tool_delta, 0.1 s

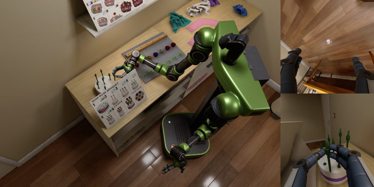R -189 1361 882, -86 11 -49, -49 0 87, 6, tips 0 -11 145, 12 13 146, -12 11 146. L 249 1562 190, -30 88 -37, 94 33 2, 126, tips 0 75 145, 12 -74 147, -12 -74 147. Base. Camera 2367, 1 88 47, 100 -1 0

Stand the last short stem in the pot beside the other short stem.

R508482540513500499494t500521489i500481491m500482491 L500500500500500500500 B500500500
